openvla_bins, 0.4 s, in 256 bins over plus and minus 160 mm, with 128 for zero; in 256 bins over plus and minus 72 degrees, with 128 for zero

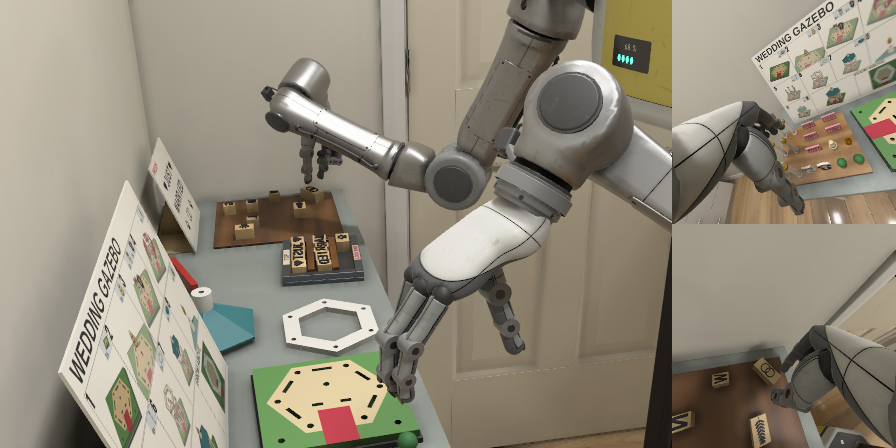R -44 -103 1574, -17 91 38, 56 -23 80, 17, tips 15 27 134, 16 74 136, 7 47 80, -11 43 71. L 104 116 675, 5 92 40, 91 -21 36, 104, tips 9 10 133, 25 -112 135, 6 -113 135, -11 -113 131. Base. Camera 596, -5 -92 -39

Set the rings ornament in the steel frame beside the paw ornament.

123 129 150 139 154 133 41 128 128 128 128 128 128 128 128 128 128 128 128 128 128 128 128 128 128 255 128 128 128 128 128 128 128 128 128 128 128 128 128 128 128
